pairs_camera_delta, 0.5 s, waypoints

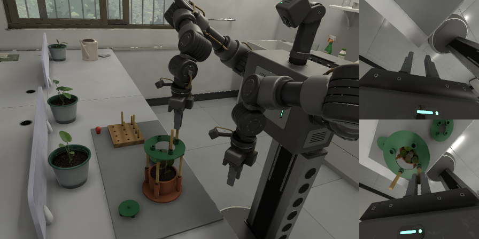R -6 19 925, -8 87 49, 29 -45 84, 9. L 163 177 784, -8 87 49, 60 -35 72, 30. Base. Camera 773, 8 -87 -49

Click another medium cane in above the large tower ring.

R: position x=+0 y=-2 z=-1 rotation rx=+0.0 ry=-0.1 rz=+0.2 grip=-9 | L: position x=+1 y=-1 z=+0 rotation rx=+0.0 ry=+0.0 rz=+0.0 | base forward=+0 left=+0 turn_left=+0.0
